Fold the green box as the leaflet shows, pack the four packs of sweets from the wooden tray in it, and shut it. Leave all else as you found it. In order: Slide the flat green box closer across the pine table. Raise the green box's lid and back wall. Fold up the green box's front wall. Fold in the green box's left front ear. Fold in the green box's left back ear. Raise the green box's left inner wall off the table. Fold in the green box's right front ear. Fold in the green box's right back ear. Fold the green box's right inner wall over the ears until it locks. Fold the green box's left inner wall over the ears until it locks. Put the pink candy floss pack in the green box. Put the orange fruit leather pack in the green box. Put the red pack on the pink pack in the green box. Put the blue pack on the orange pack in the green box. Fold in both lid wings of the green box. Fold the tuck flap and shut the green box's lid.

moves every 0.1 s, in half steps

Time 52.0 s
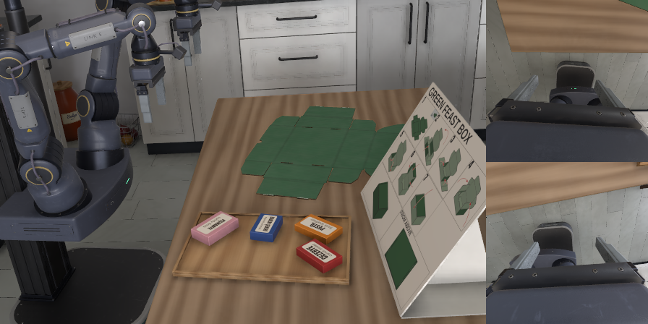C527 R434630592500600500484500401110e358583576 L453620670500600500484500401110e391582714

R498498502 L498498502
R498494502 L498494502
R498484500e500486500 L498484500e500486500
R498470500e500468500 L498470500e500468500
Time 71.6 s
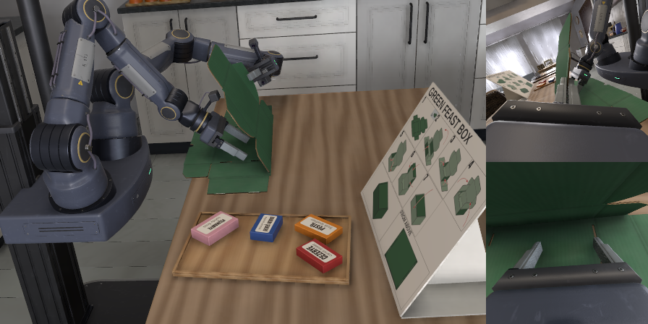C527 R489670614580560495493500400100e397571610 L494636666468486407413543524002e438624723

L563486491500486555504
L565490491501484553522
L562494493501484551500
L557498500504484547538
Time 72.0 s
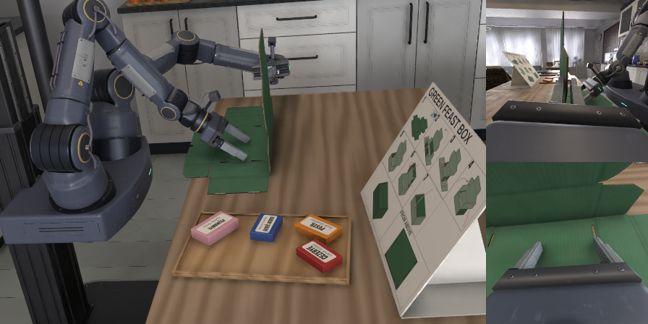C527 R489670614580560495493500400100e397571610 L506633665483476404402510515012e441624721

L552504503504486543500
L552506503505490542540
L550510503503496537540
L546512504502500535540
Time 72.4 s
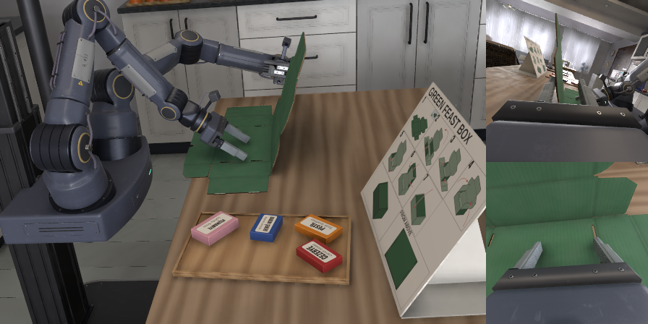C527 R489670614580560495493500400100e397571610 L519634666500477403403475506049e445624718

L543514512502500533540
L535512521503500529540
L520508544502498521540
L503506562505498515527
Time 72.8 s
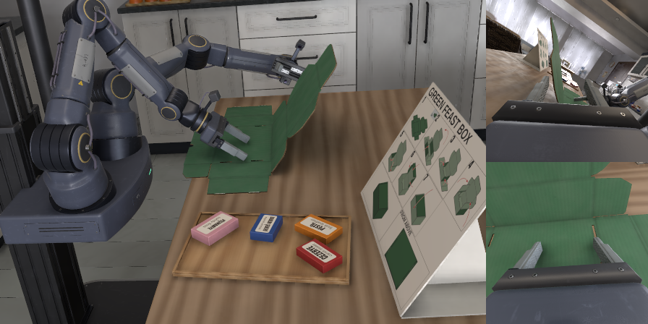C527 R489670614580560495493500400100e397571610 L526637672505479402411455506075e450628714

L481504551516498523500
L462504532526496537489
L448506519532494547500
L445508514534494549475
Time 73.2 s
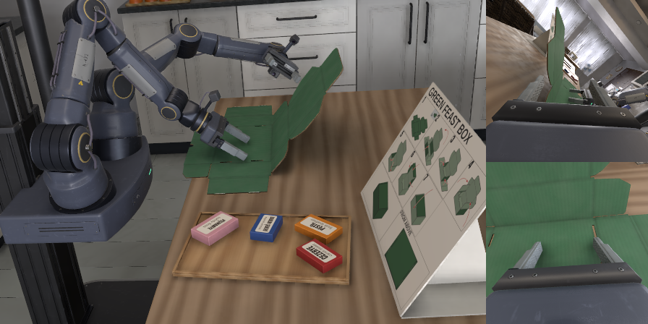C527 R489670614580560495493500400100e397571610 L521638680510494401423437496088e441616720

L445508512534496549500
L445508510534496549469
L447506511534494547500
L447506511534496547486
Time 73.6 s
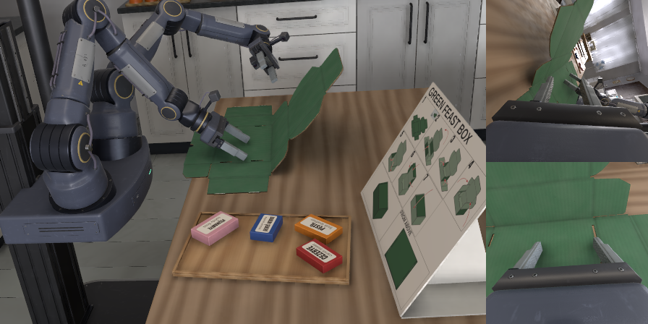C527 R489670614580560495493500400100e397571610 L507640683511528404456415471051e431596719

R497528495499500514500e519502495 L445508510534496547500
R497528495500500520500e529494485 L444510508533494545490
R497528495501500529500e552478459 L443514500526494533500
R498528498501500537500e587464422 L443520492522494522500
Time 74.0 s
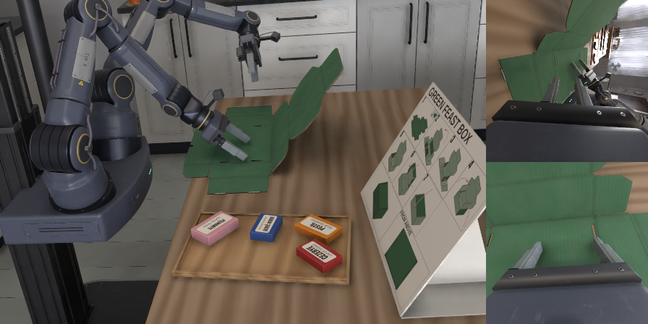C527 R489670614574567495493500400100e402567605 L495643685502551414485415449029e425582713

R500528498503498541500e615466393 L434528482520494512492
R499528496502498545500e621482380 L422536470520492502500
R501526496504498547500e614502389 L408546459518490491494
R501526496504498547500 L399552451517490483500
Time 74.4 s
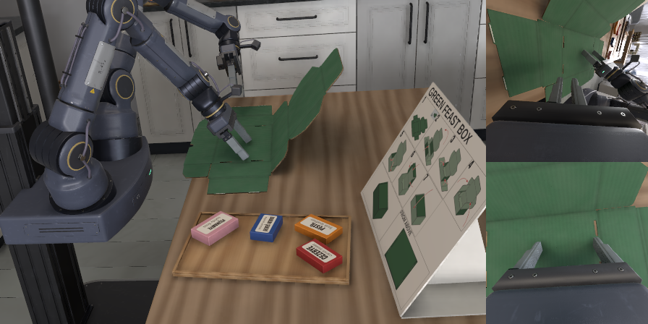C527 R489671614551586496492500400100e423561579 L478651679507563423491423437015e413569706

R501524496504498545500 L397554449516490480494
R501524496504498545500 L398556447514490480500
R501522496502498543500 L402554448514492480497
R501522496503498541500 L406554446514492480500
